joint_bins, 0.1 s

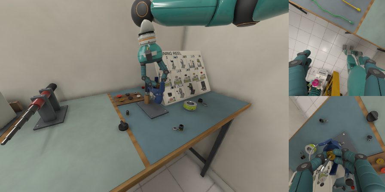R joints 64 76 -54 104 88 -101 0, 406 -368 144, -15 -14 -98, 73 66 -20, 14, tips 0 -32 149, 12 -2 138, -12 0 139. L joints 58 99 -17 125 -61 108 -33, 290 342 337, 1 0 -100, 10 -100 0, 126, tips 0 75 145, 12 -74 147, -12 -74 147. Torso joints 485. Base. Head -46 26. Camera 172 -66 271, 63 -65 -43, -72 -70 0

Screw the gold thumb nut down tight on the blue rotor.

128 128 129 125 131 128 141 0 128 128 128 128 128 128 128 128 128 128 128 128 128 128 128 128 255 128 128 128 128 128 128 128 128 128 128 128 128 128 128 128
